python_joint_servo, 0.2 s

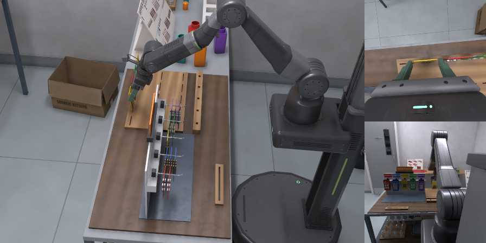R joints -2 57 67 -1 33 2, 757 -37 109, 39 1 -92, 1 -100 0, 68. Torso joints 502. Base. Camera 491 1485 1375, 3 -73 -68, -100 -7 4
arm.servo_j([-0.043, 0.997, 1.165, -0.014, 0.579, 0.042])
arm.gripper.move(0.068)
torso.move(0.502)
base.move(0.000, 0.000, 0.000)

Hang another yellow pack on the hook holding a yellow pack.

arm.servo_j([-0.043, 1.018, 1.152, -0.014, 0.569, 0.042])
